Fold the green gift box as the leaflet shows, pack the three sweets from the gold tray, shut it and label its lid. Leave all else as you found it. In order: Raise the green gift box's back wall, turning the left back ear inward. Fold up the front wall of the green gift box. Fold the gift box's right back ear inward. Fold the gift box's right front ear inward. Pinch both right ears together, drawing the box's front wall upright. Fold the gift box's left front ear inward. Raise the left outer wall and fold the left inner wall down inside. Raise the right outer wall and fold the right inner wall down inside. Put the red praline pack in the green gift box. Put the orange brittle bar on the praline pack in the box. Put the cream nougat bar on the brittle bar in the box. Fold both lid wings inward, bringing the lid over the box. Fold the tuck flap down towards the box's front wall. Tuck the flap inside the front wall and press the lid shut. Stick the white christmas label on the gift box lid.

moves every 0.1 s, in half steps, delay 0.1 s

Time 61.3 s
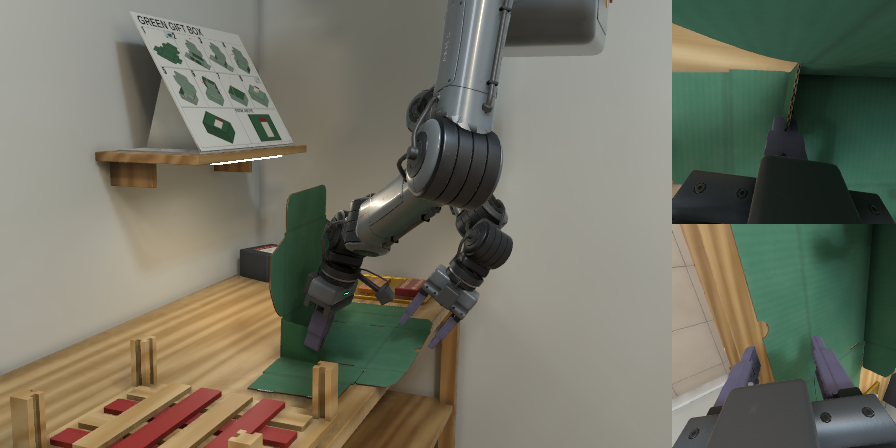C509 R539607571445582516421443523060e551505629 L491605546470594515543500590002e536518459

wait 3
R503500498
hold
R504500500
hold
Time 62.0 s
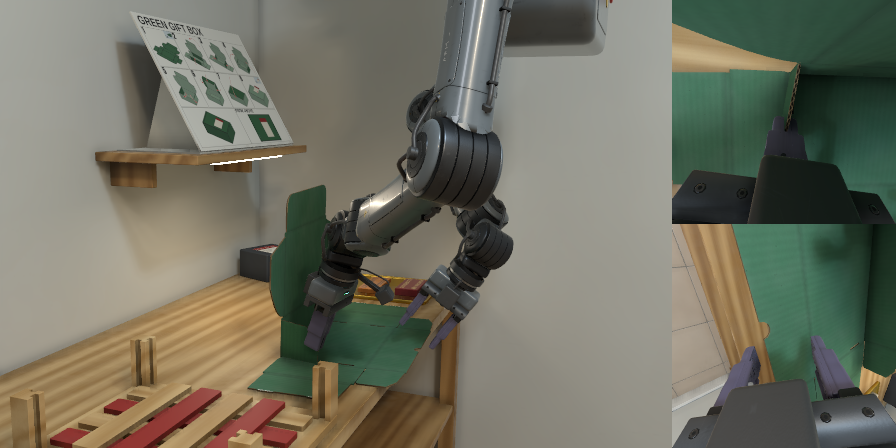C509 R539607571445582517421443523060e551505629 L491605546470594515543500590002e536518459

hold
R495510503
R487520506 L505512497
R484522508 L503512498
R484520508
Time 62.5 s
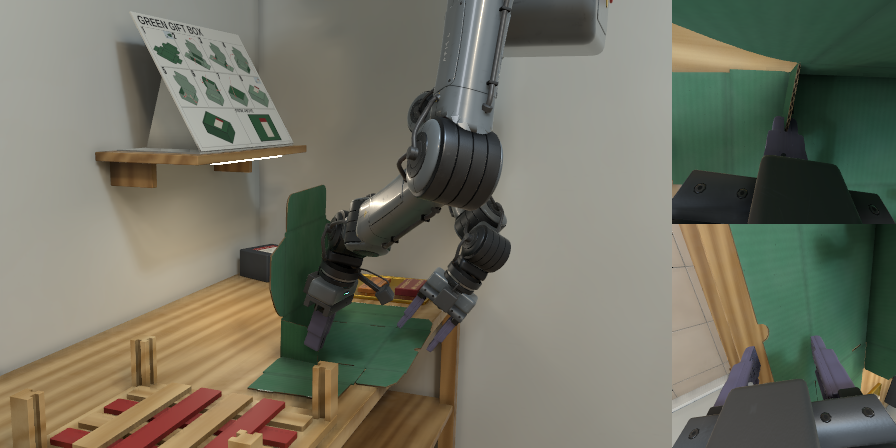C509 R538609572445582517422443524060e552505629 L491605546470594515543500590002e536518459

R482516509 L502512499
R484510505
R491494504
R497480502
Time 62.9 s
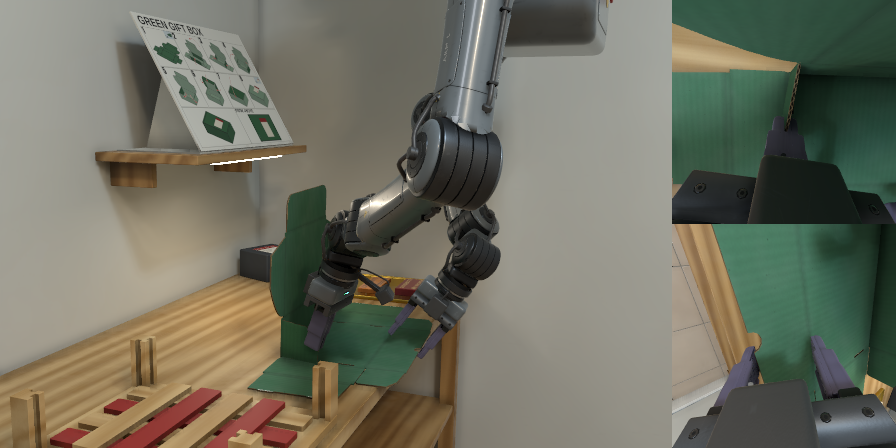C509 R534612573445582517421443523060e554506629 L491605546470594515543500590002e536518459

R497472502
R493472504500502500500
R487470506499502498500
R482470505497500495500
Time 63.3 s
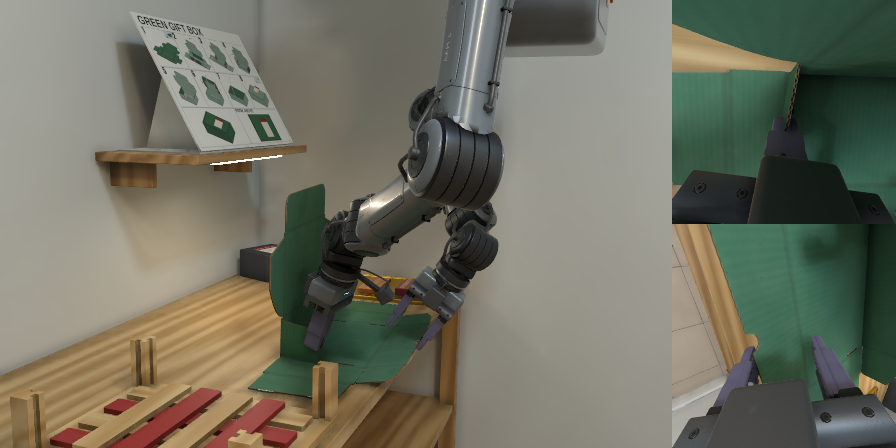C509 R533607574446582517421443524061e552504632 L491605546470594515543499590002e536518459

R474466505495500489500
R465462508493502485500
R455464512489502486500
R449470517485500488500
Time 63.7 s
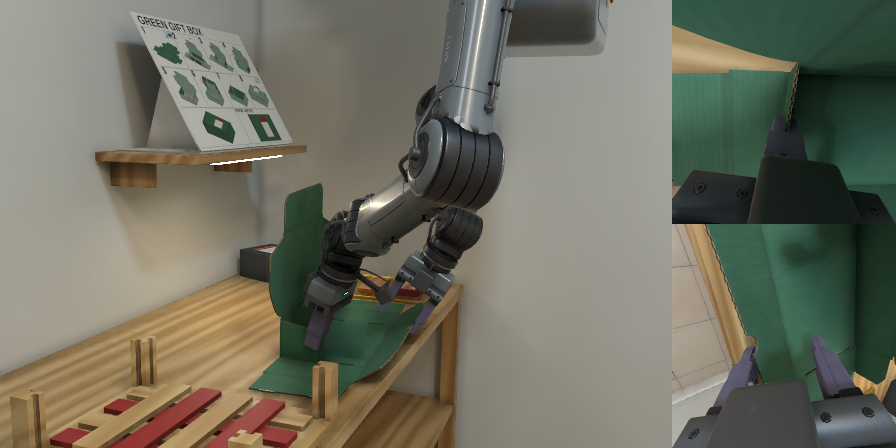C509 R529600575453587514417451525061e558502642 L491605546470594515542499591002e536518459

R444480520486500493500
R440488522486500497500
R439500520485500503500
R439510520486502504500
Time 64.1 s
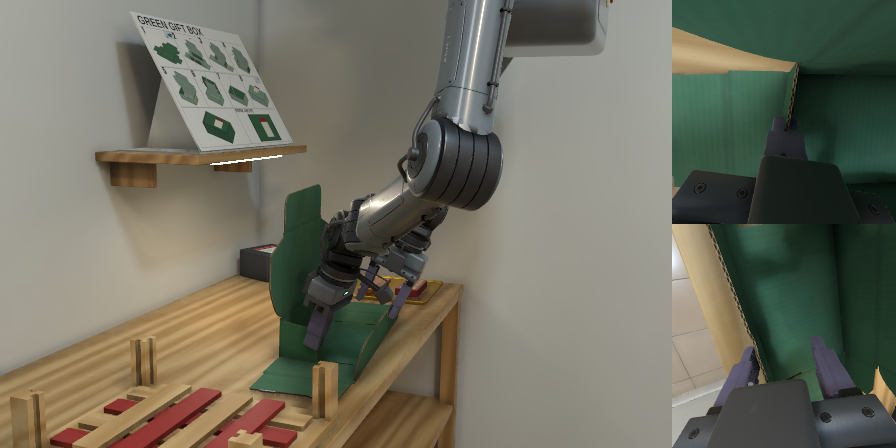C509 R518596578459591504413460529061e569502650 L490605546470594515542499591002e536518460

R445524519489502505500
R456528517489500505500
R492504505494500499500
R523476492503500491500
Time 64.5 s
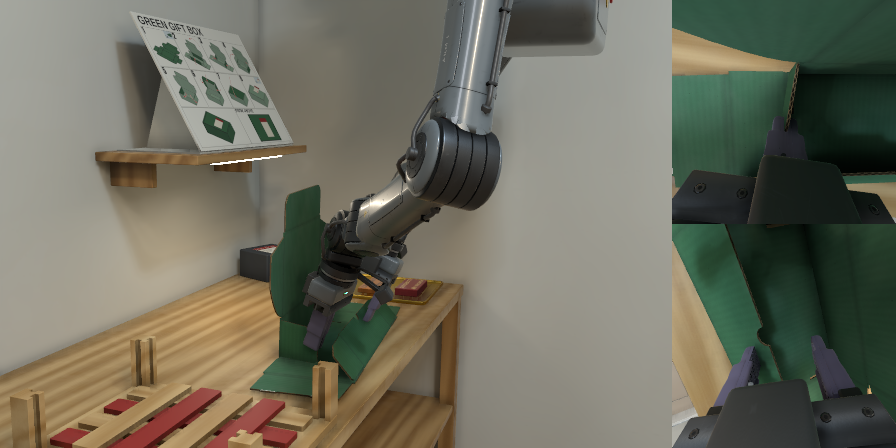C509 R507600582457590495414461534060e568501651 L490605546470594514542500591002e536518460

R527466487504498481500e519514492
R518464491500496471500e524530475
R512468497500496471500e512530466
R507484500502498484500e502516477
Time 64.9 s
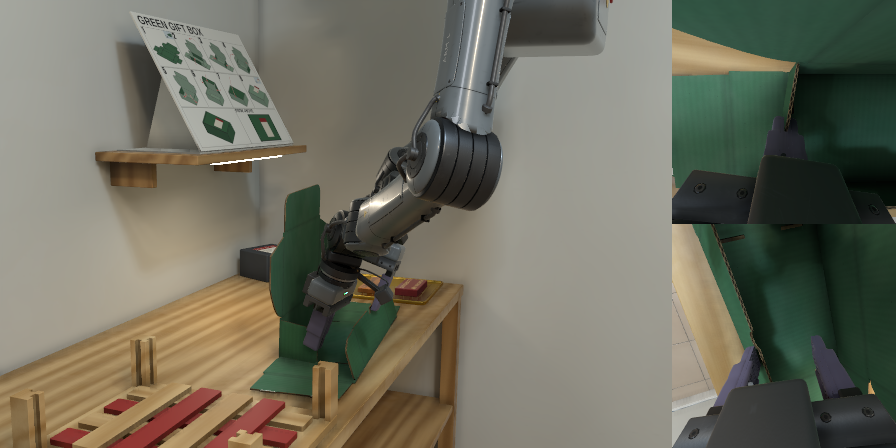C509 R511593580470595495409473532060e572505649 L490605546470594515542499591002e536518460

hold
hold
R503500501
hold
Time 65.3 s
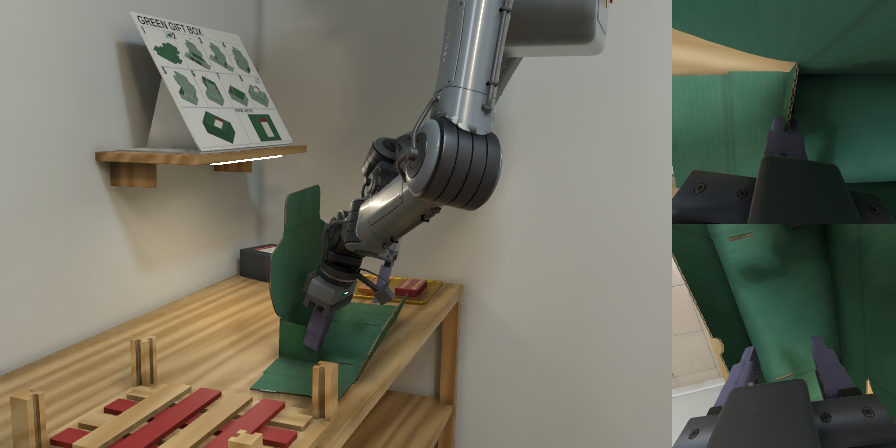C509 R512591580477597496407479531060e572506646 L490605546470594515542500591002e536518460

hold
R497510535495534489534
R492520572489568479500
R498520585484580482500
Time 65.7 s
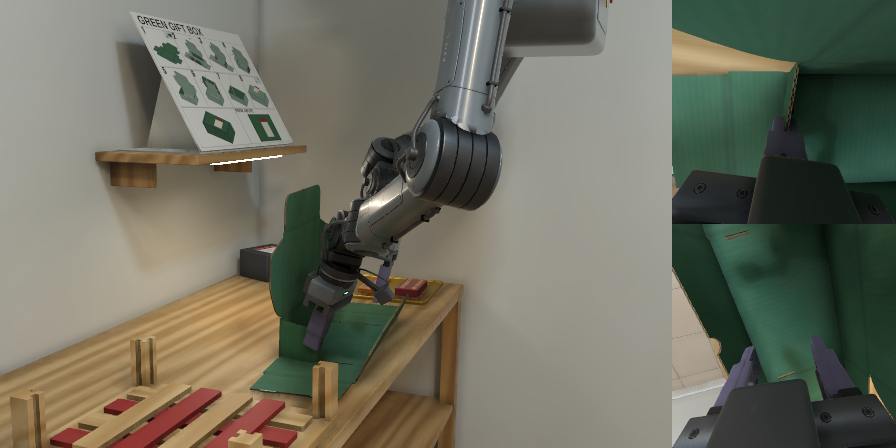C509 R511592583480598497410483541060e574507645 L490605546470594515542499591002e536518460

R504516583481580489500
R511514583475580495500e557494530
R514512584474580500500
R514512584475580502500
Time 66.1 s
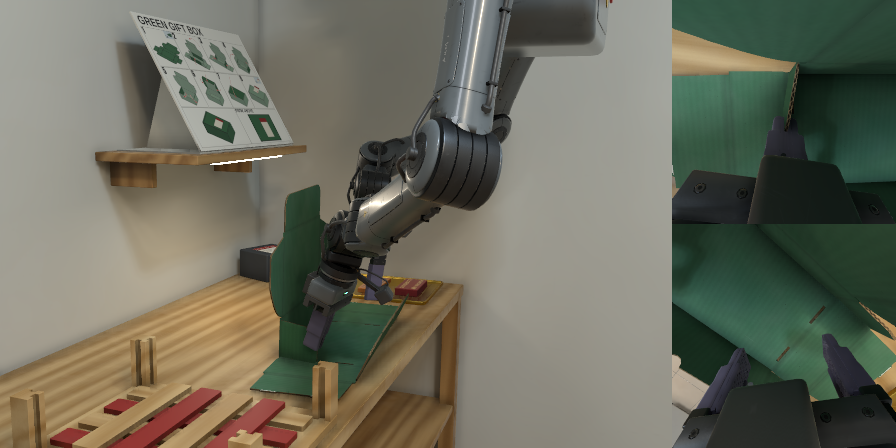C509 R511595602486599491450501587091e584508648 L490605546470594515542499591002e536518460

R512512585476578504500
R505510585477568505500
R496508586478554507500
R477504586480530513500
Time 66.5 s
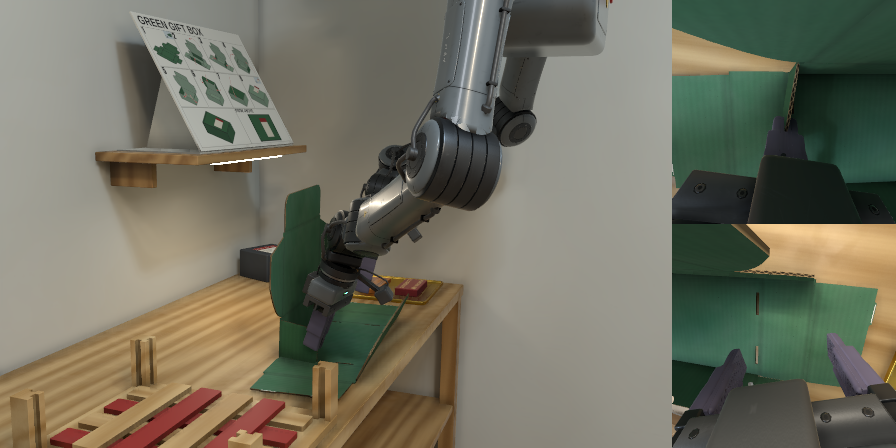C509 R513598621477596483505518598094e598506653 L490605546470594515542500591002e536518460

R461502583483506518500
R443500566490496518500
R432502546494496513500
R424504530498498508500
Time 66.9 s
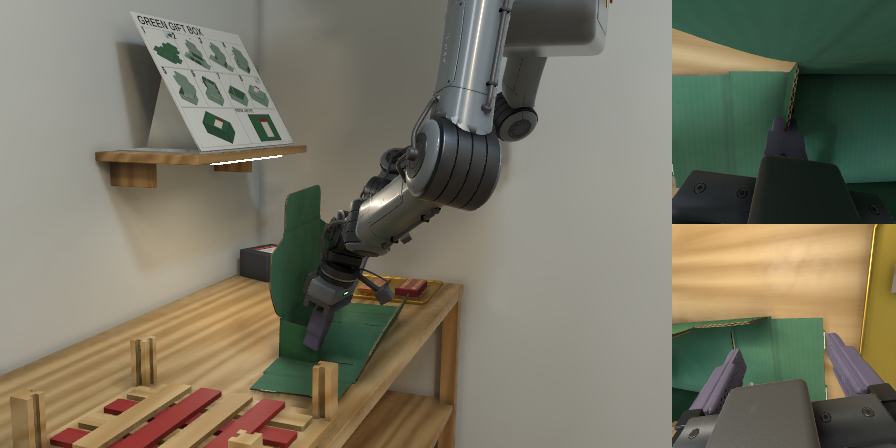C509 R505598638464590475514532594094e598504656 L490605546469594514542500591002e536518459

R425506520499500506500
R447524506500500504500
R480538494502500503500
R516530480503500505500 L503512498
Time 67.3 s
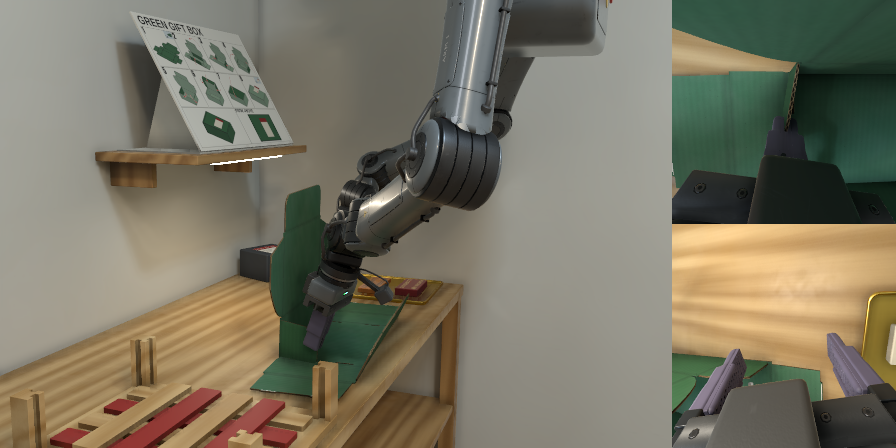C509 R489601643459587473511534593094e583505653 L490605546470594515542500591002e536518459

R542512473502500506500 L500510500499500498500
R556504469502500506500 L500506500
R548500464503500505500e564502504 L500504500501500497500
R540502455507502503500e554502498 L498500501498500494500
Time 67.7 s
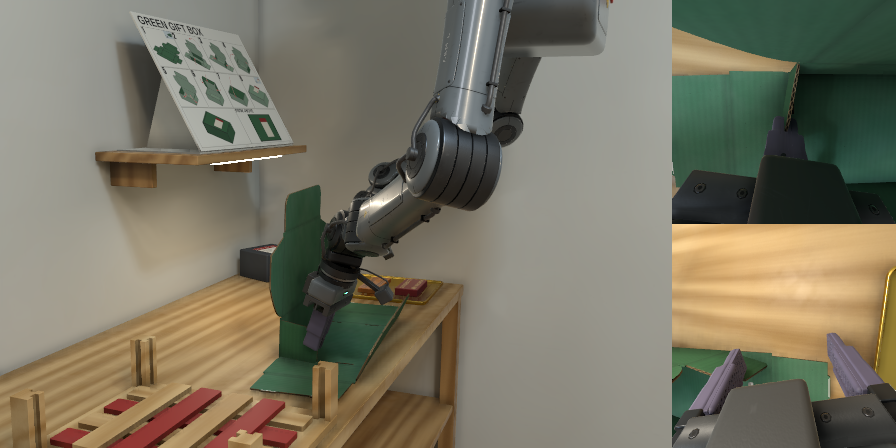C509 R496605638456586474510533594094e592507651 L490605546469594514542500591002e536518460

R533500452512506500500e545504492 L498496501499500491500
R528500448515508497500 L499496498499500491500
R520500446518508495500 L499496498
R510500441523510495500 L500498500501500497500
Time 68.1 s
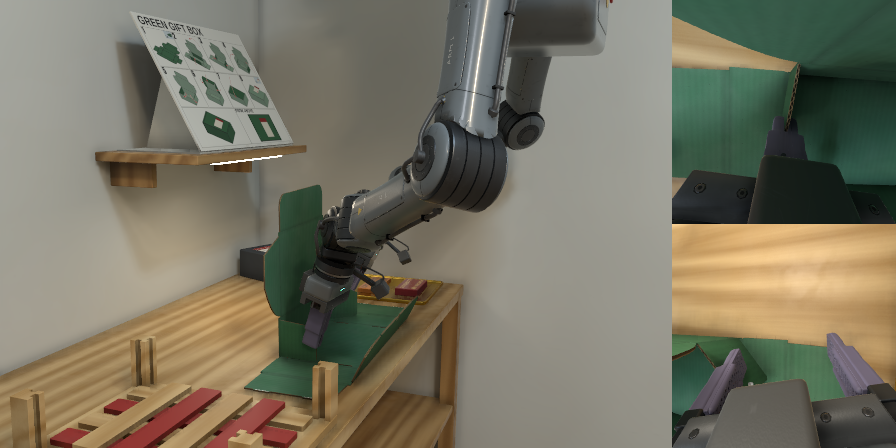C509 R504605628455588483513526596094e602508650 L490604546475596513542499591002e538519461

R500500441524512494500 L498500501
R490504444522510493500 L498502501502500503500
R481506453518508495500 L501506502504500507500
R473504462514506496500 L501508502503502508500
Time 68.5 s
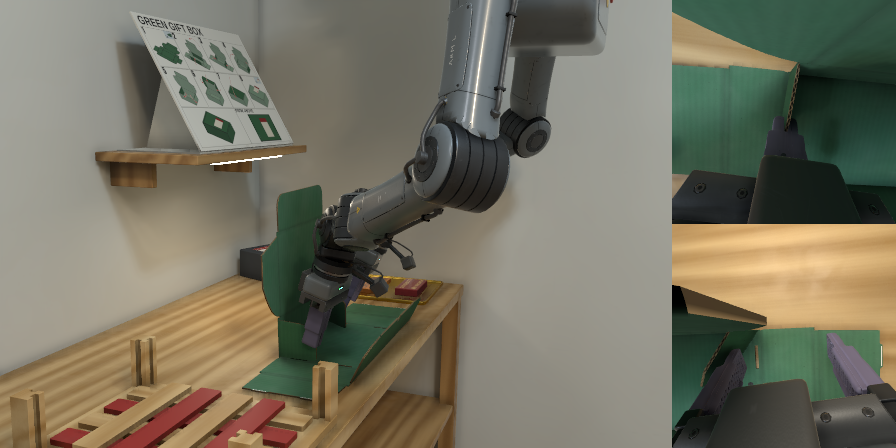C509 R504605615458591501522509597094e602513643 L490604546475596513541499591002e538519461

R470504472511504498500 L503510501502502506500
R465504487 L503510501
R468504495502500499500 L503512501
R478500502
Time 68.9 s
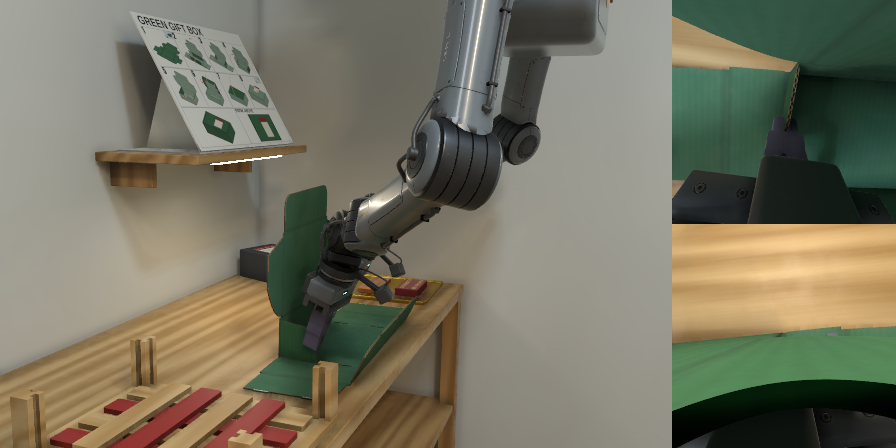C509 R498606609460591510525501597094e595516637 L490605546470594514542500591002e536518460

R497498502499500498500
R526500493498500489500
R551502486496500479500
R558502484493500474500
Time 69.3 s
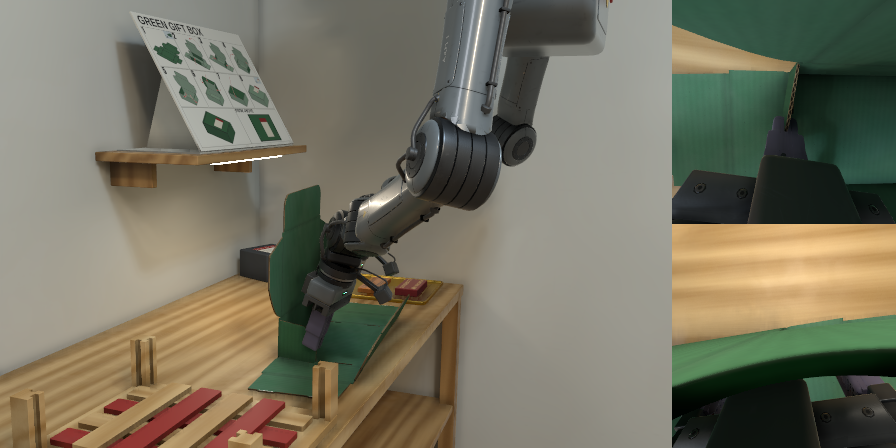C509 R498605608464593509525500597094e594516635 L490605546469594514541500591002e536518460

R556500487493500474500e516510477
R552500492493500474500
R546500497494500476500
R529500500496500483500
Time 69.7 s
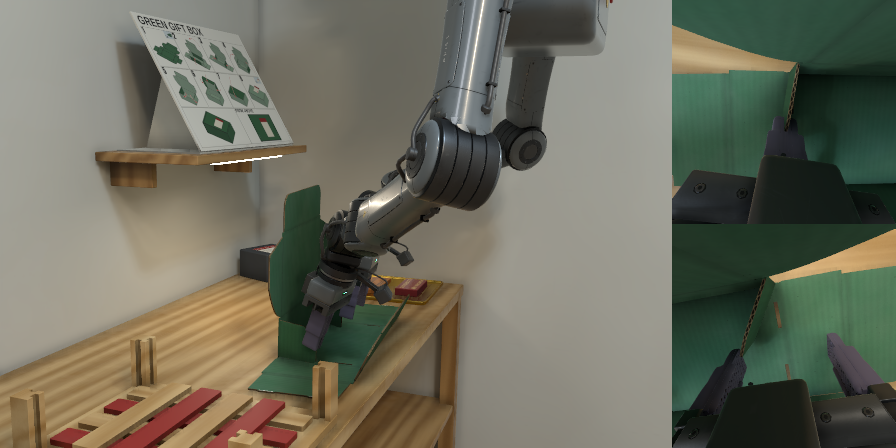C509 R510605605482598504525501597094e598519630 L490605546469594514541500591002e536518460

hold
hold
hold
hold
hold
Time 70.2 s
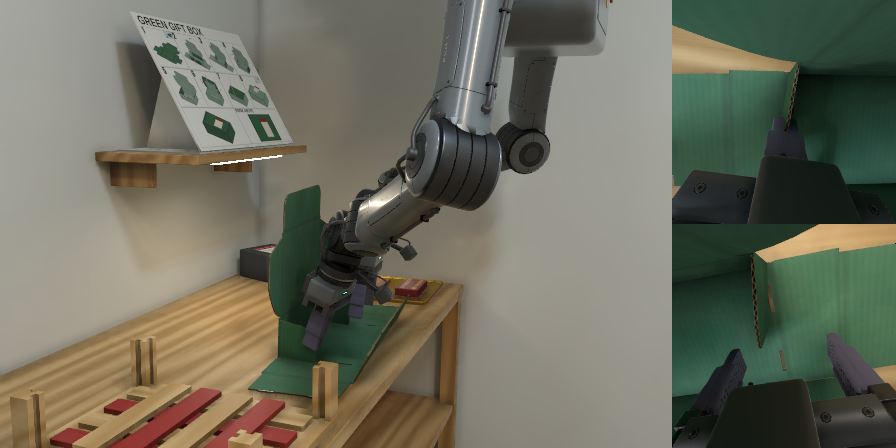C509 R513605605489599502525500597094e598520627 L490605546469594514541500591002e536518460

R499500503
hold
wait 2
R506502513500502496460
R512504526498502494460
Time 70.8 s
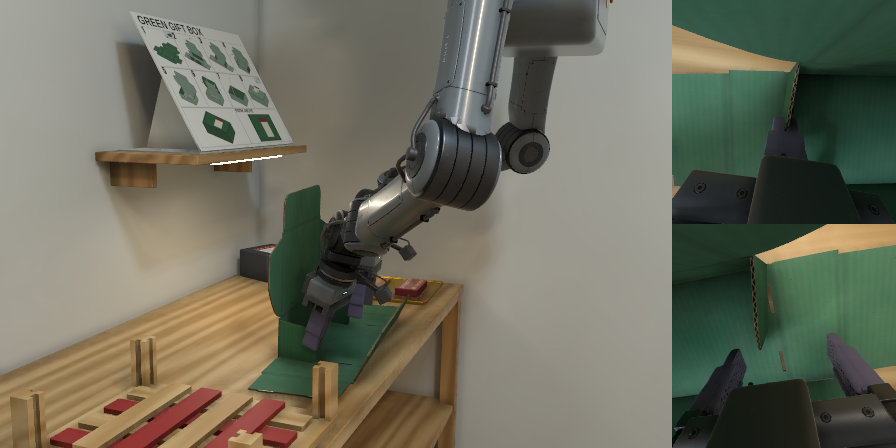C509 R513605606489599502525500597094e598520627 L490605546469594514541500591002e536518460

R512504530497500492460
R512504530497500492500
R512504530497500492460
R516504532499500491460
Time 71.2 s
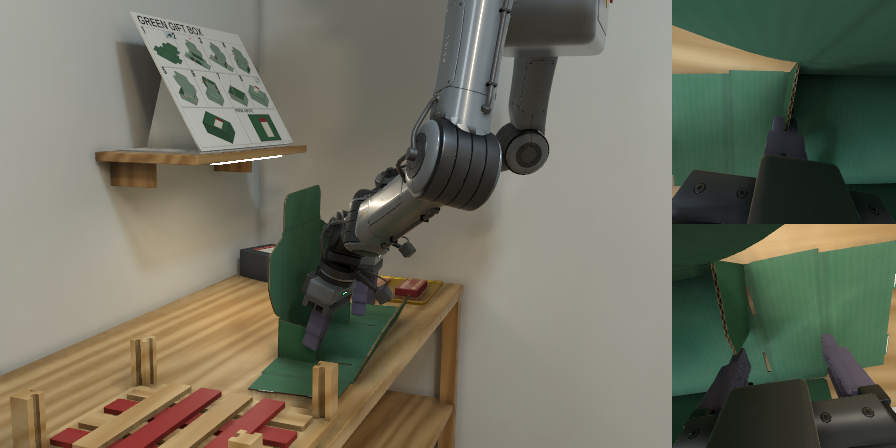C509 R515606612495600501525501597076e598520625 L490605546469594514541500591002e536518460

R528504539500502493460
R545506547500502496460
R564510551499500498467
R573510546
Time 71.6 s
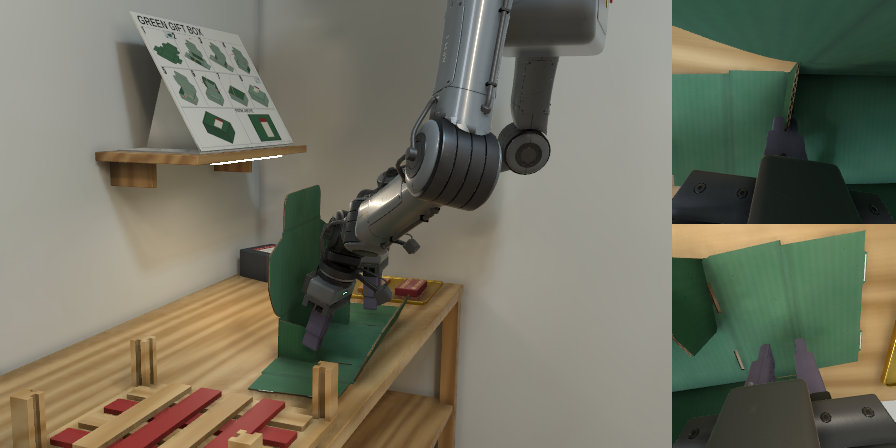C509 R521607620500600500526500596019e600520626 L490605546469594514541500591002e536518460

R580506520e567482526
R583504492
R584504479
R578504473
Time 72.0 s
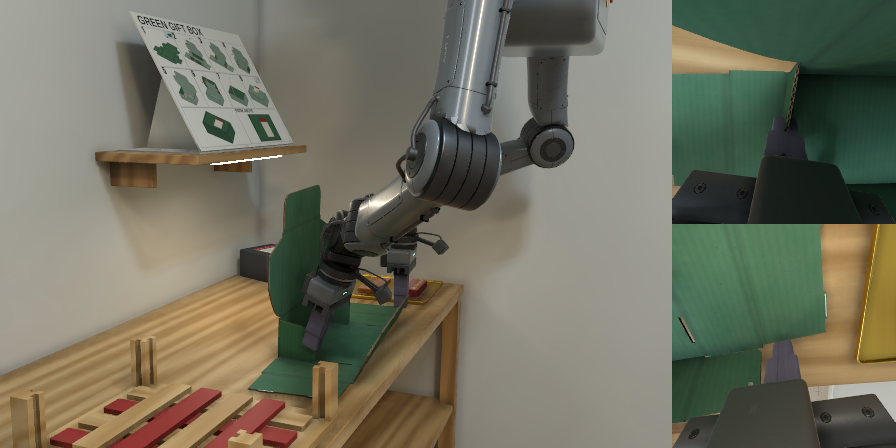C509 R538609625500600500526501597000e615516631 L490605546469594514541500591002e536518460

R544504450
R503502431
R462502456 L504512500501502497500
R436504496
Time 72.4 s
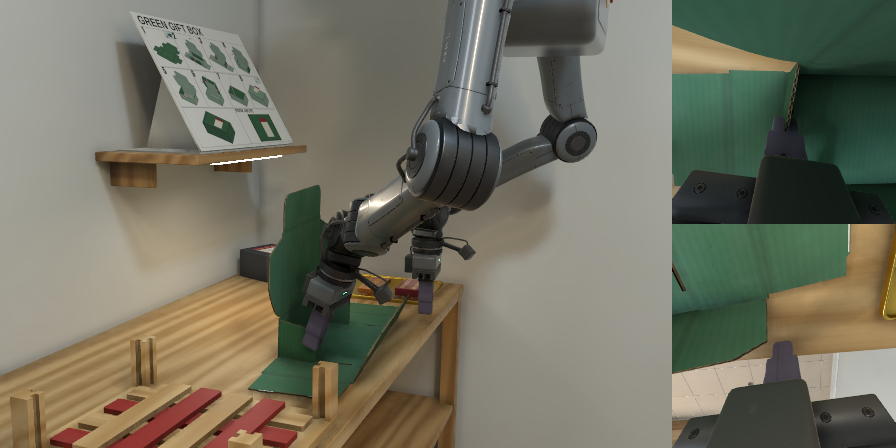C509 R548610614500600499526501597000e623514630 L490605546469594514541500591002e536518460

R426504515
R426502510
R426500500
R427500487
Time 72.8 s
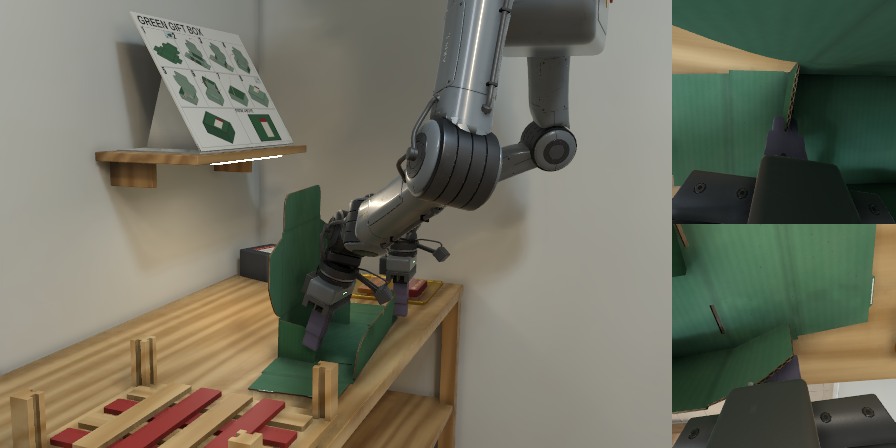C509 R533610614500600499526501597000e610519626 L490605546469594514541500591002e536518460

R435500473
R442500459
R454500447
R468500440
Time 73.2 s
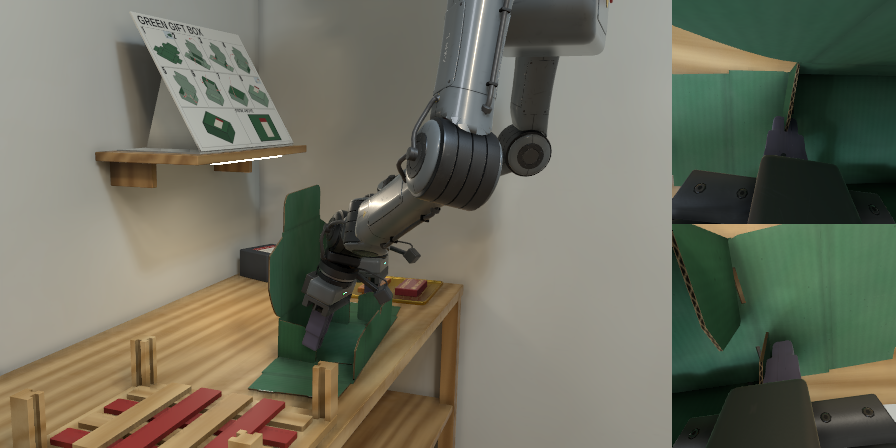C509 R518610608500600499526501597000e597521622 L490605546469594514541500591002e536518460

R487502439
R504502443
R521502458
R530502473
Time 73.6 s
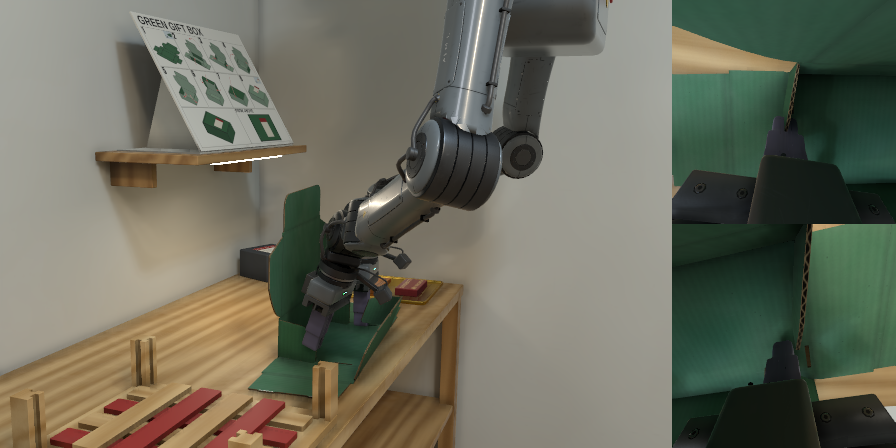C509 R514611595500600500526501597000e592522617 L490605546470594514541500591002e536518460

R537502483
R537502483
R525502491
R506502498
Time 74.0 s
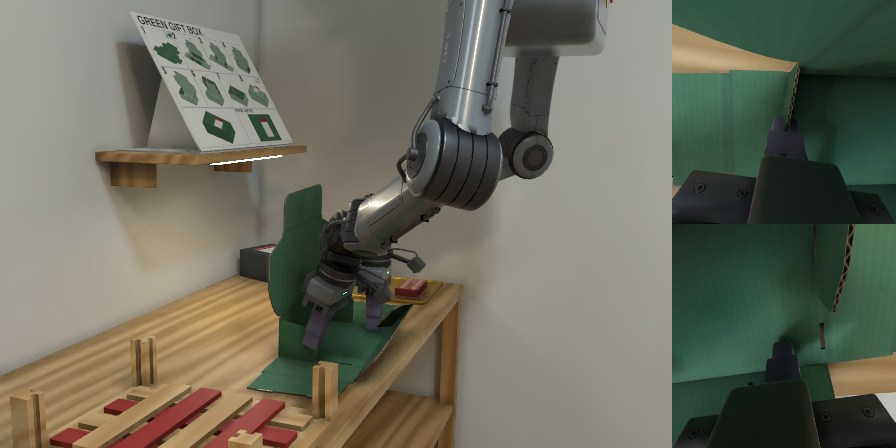C509 R520611590499600500526501597000e598522617 L490605547470594515542499591002e536518460

R472500509e468500499
R440500515
R424498516
R432492513
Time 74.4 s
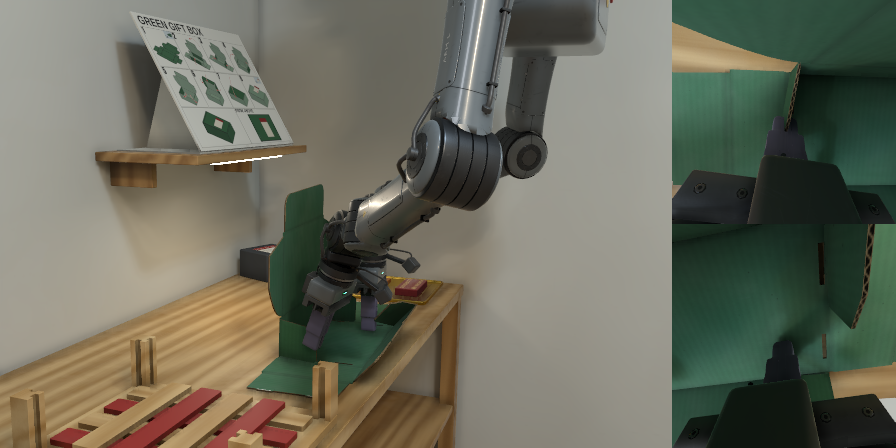C509 R515611592499600500526500597000e592522617 L490605547470594515542499591002e536518460

R463458509
R499422506
R520408513
R521414522
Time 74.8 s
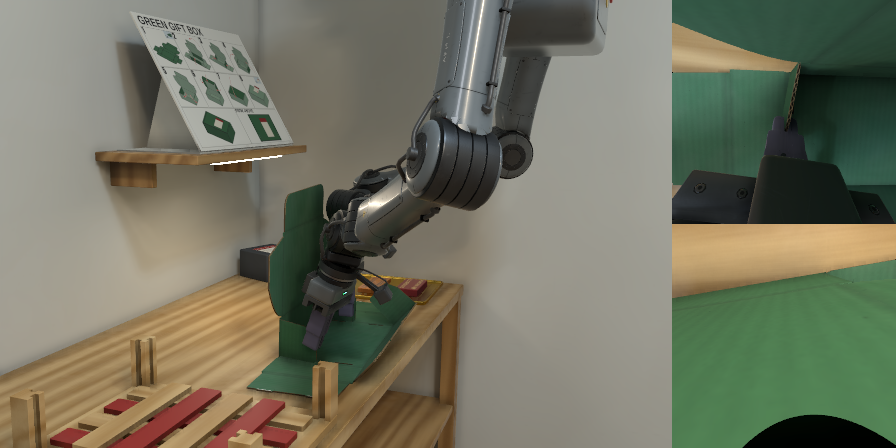C509 R506602593500600499526501597000e588522613 L490605547470594515542499591002e536518460

R516448518
hold
hold
R503500501
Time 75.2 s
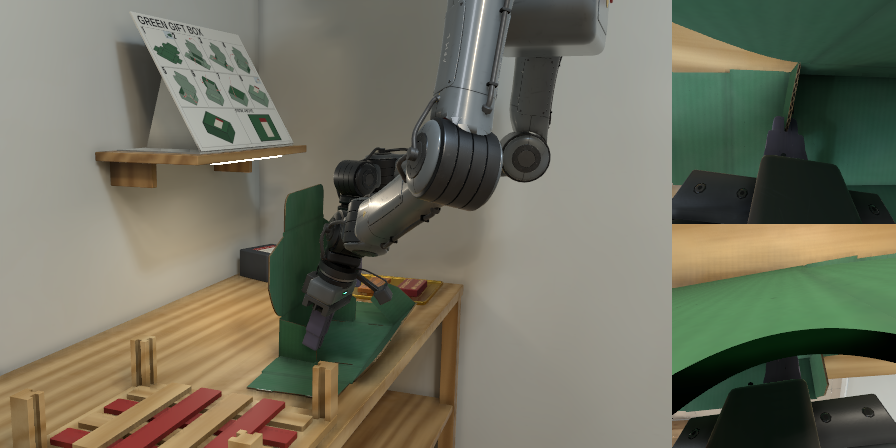C509 R509590596499600499526501597000e593524605 L490605547470594515542499591002e536518460

R504500502501500502540
R507498510504502509540
R511496517506502517540
R513496520506502520540
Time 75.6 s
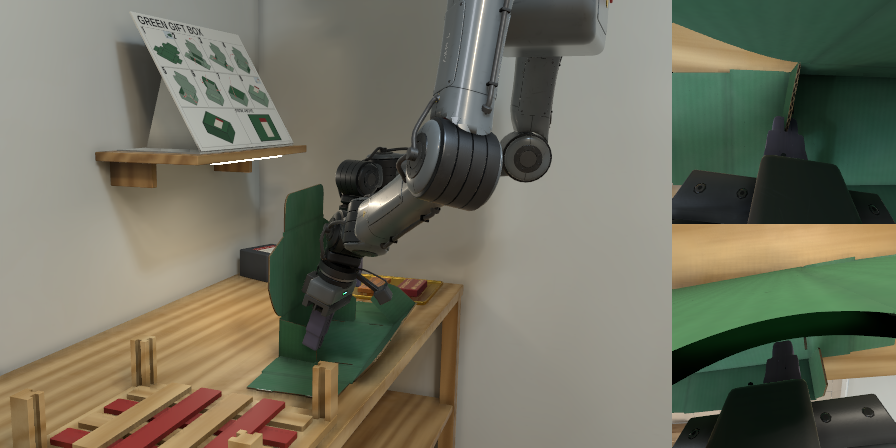C509 R509590597496600501527500596002e595523608 L490605547470594515542499591002e536518460

R512496518506502520540
R511496517506500520530
R512496518507500522500
R512496518505502523500
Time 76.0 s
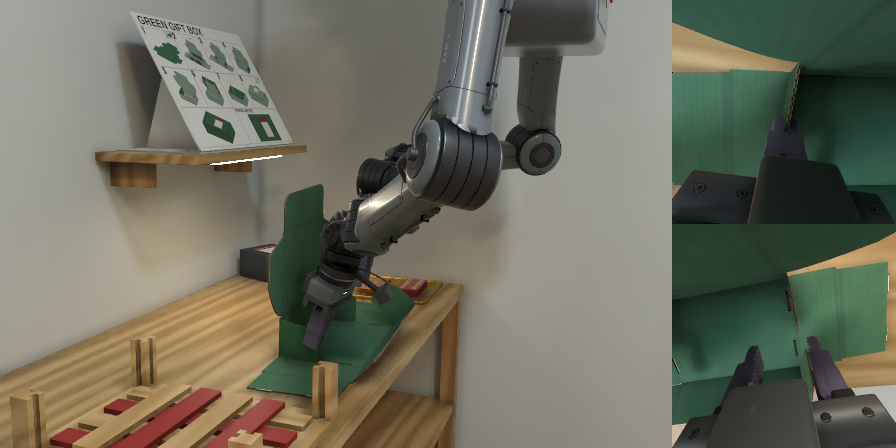C509 R512589601481598506527499596059e604520626 L490605547470594515542499591002e536518460

R515500516504502521500
R521520503505500523500
R527542494506500524500
R533552495507500522500
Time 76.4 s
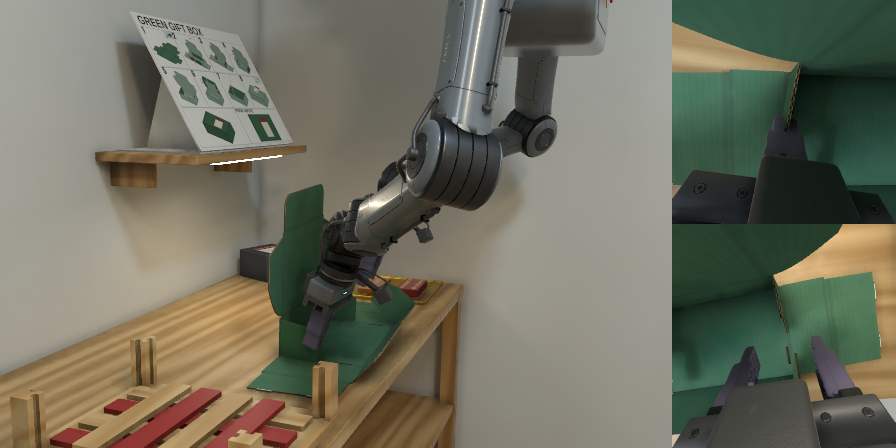C509 R515590604465593510528500596060e606511646 L490605547470594515542499591002e536518460

R524556496506500517500e482498505
R513560499504500514500e482510488
R502558499503500508500e486516478
R496550500
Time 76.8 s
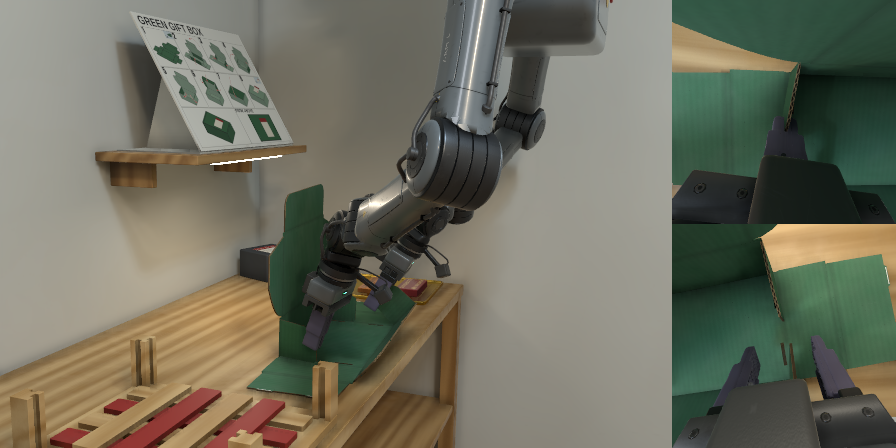C509 R520602603452587514528500596060e602509649 L490605547470594515542499591002e536518460

R483530504
R480510506
R478504507
R477502508
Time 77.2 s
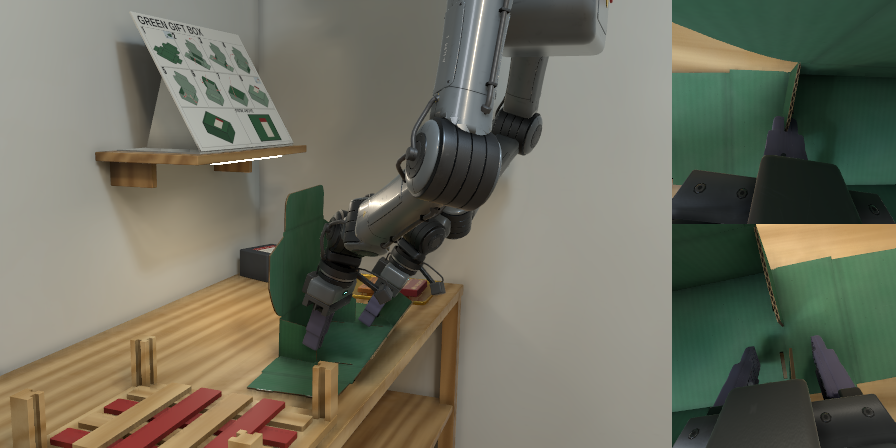C509 R517609604452586515528500596060e599511645 L490605547470594515542500591002e536518460

R474502507
R474504507 L502510496
R476504506 L501506497498500494500
R477506508 L499502498498500489500
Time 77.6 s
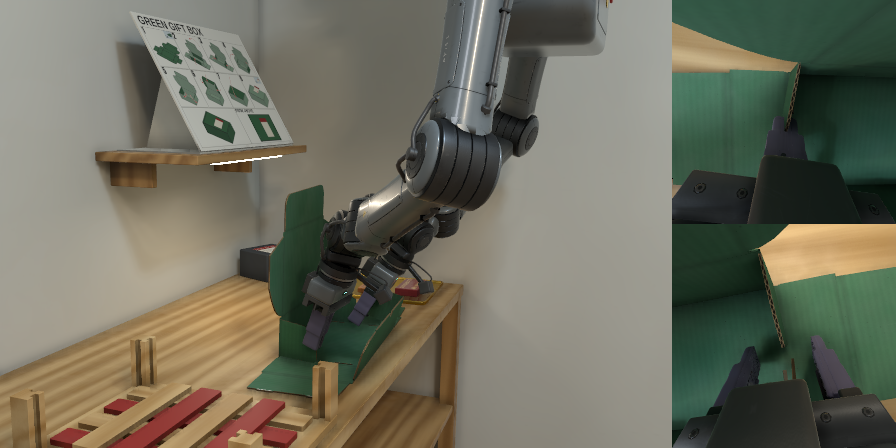C509 R511609606452586515528500596060e597512644 L490605547470594515542500591002e536518460

R476506506 L497500499497500488500
R478508507 L498498501498500489500e509506513
R486506504 L498500501
L500502500
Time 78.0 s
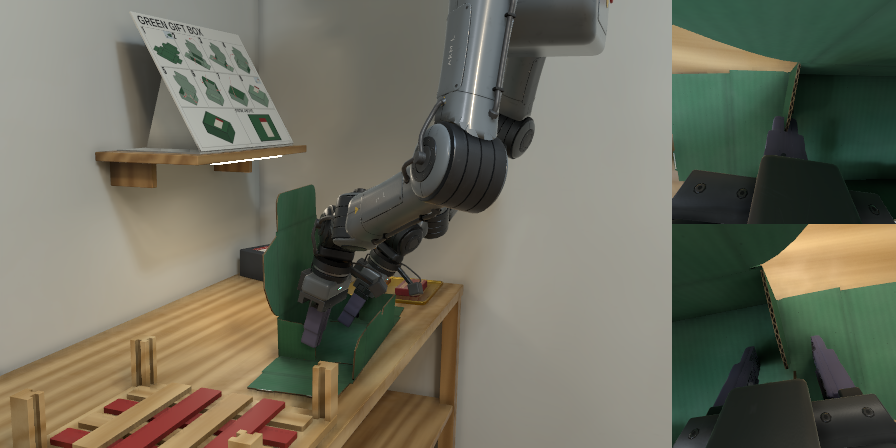C509 R506611607452586515528500596060e594513643 L490604547476596513543499590002e538519462

hold
L500502500501500497500
hold
hold
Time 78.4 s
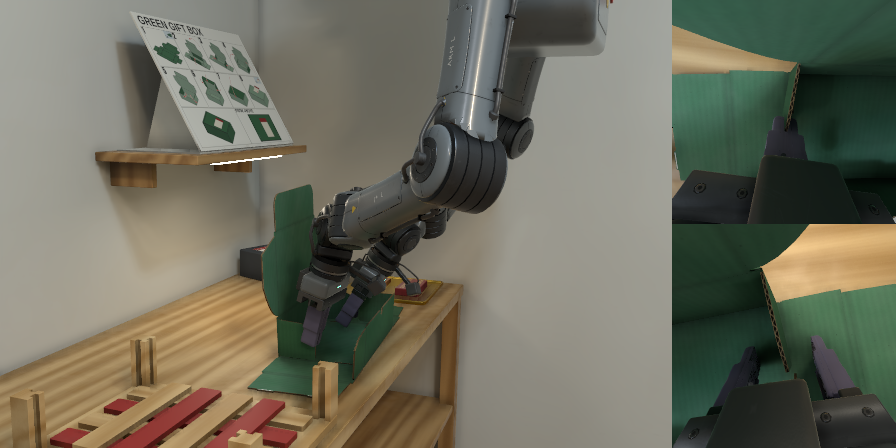C509 R506611607452586514528500596060e594513642 L489603547477597512542498591002e538519463

R500502500500500500460
R500502500500500500460
R500502500501500502460
hold
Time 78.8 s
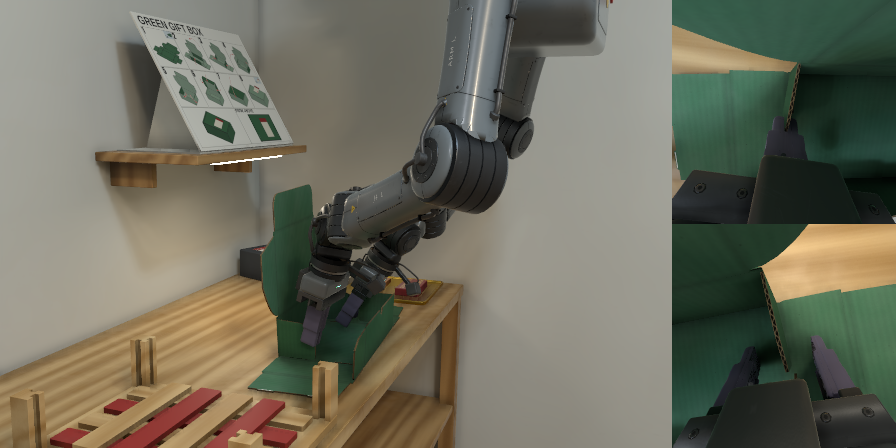C509 R505611607452586514528500596059e594513642 L489603547477597512542498591002e538519463

R501502502500500500460
R503502501500500500462
hold
hold
